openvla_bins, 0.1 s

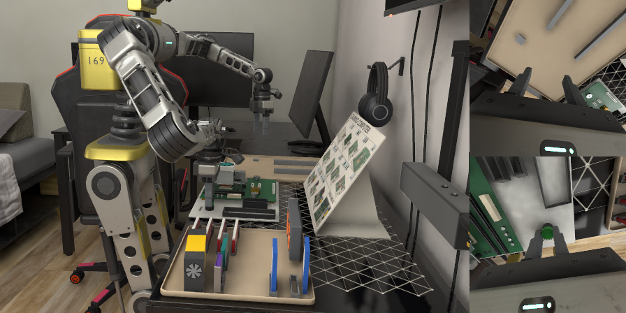R -72 126 1239, -2 97 25, -9 25 -96, 22. L 100 -101 1682, -2 97 25, 40 24 -88, 62. Base. Camera 1228, 2 -97 -25

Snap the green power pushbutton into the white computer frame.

128 130 129 128 128 128 1 128 128 128 128 128 128 144 128 128 128
